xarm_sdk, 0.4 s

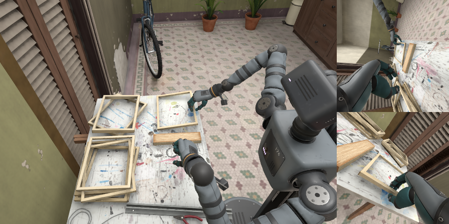R 317 -435 34, 23 -7 -97, 97 -6 24, 11, tips 15 39 122, 24 64 126, 6 66 127, -10 43 56, -22 42 51. L 446 -22 205, 52 -30 -80, 35 93 -12, 24, tips 15 -27 125, 23 -66 125, 6 -66 125, -10 -41 66, -22 -39 59. Camera 481 420 896, -1 -70 -72, -100 4 -2
right.set_servo_cartesian([317.4, -435.2, 34.1, 166.1, 3.1, 85.5])
right.set_gripper_position(95)
right.move_thumb(15.5, 39.3, 122.2)
right.move_index(23.8, 64.3, 126.3)
right.move_middle(6.4, 65.7, 126.8)
right.move_ring(-10.2, 42.9, 56.0)
right.move_little(-21.9, 42.0, 50.6)
left.set_servo_cartesian([445.5, -22.4, 205.3, -171.2, 36.1, 164.7])
left.set_gripper_position(212)
left.move_thumb(15.4, -27.1, 124.8)
left.move_index(23.5, -66.2, 125.1)
left.move_middle(6.2, -65.9, 124.9)
left.move_ring(-9.9, -40.7, 65.8)
left.move_little(-21.5, -38.7, 59.5)

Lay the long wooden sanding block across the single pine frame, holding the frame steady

right.set_servo_cartesian([327.4, -415.6, 68.5, 158.7, 7.6, 94.2])
right.set_gripper_position(529)
right.move_thumb(15.5, 8.3, 124.8)
right.move_index(24.1, 86.4, 125.5)
right.move_middle(6.5, 87.3, 125.9)
right.move_ring(-10.1, 40.2, 64.3)
right.move_little(-21.0, 39.8, 57.0)
left.set_servo_cartesian([444.9, -22.2, 205.6, -171.2, 36.2, 164.7])
left.set_gripper_position(215)
left.move_thumb(15.2, -26.9, 125.0)
left.move_index(23.5, -66.3, 125.0)
left.move_middle(6.5, -65.4, 125.0)
left.move_ring(-9.9, -40.7, 65.3)
left.move_little(-21.3, -38.7, 59.4)
